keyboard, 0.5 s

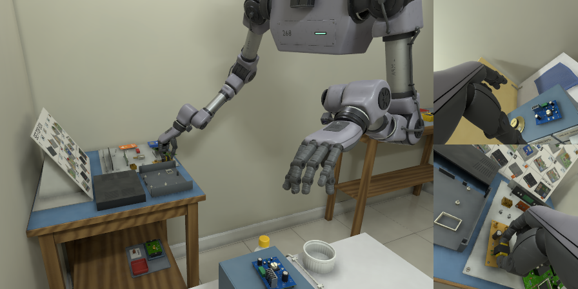R -221 537 1304, 0 100 -1, -97 0 -22, 6, tips 13 32 124, 22 62 125, 5 44 71, -11 41 63, -27 38 57. L 182 273 518, -18 93 -33, 80 34 50, 96, tips 15 12 123, 26 -105 124, 5 -106 125, -16 -106 122, -40 -102 103. Base. Camera 566, 0 34 94, 100 -1 0

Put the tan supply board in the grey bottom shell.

R> r24 s1 x6 index 0 -1 -1 middle 0 0 -4 ring 0 1 -4 little 0 1 -4
